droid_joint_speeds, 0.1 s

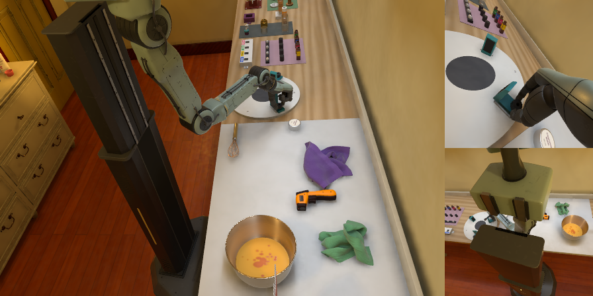R joints -60 8 87 -6 -57 10, 360 484 35, 0 0 -100, 62 79 0, 12, tips 19 35 149, 21 78 150, 8 54 84, -14 50 75. Torso joints 834. Base. Camera 567 -818 1074, -27 67 -70, 96 25 -14

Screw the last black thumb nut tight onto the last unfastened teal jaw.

[0.00, 0.00, 0.00, 0.00, 0.00, 0.00, 0.86, -0.001, -0.024, -0.004, -0.003, 0.025, 0.000, 0.000, 0.000, 0.000, 0.000, 0.000, 0.000, 0.000, 0.000, 0.000, 0.00]
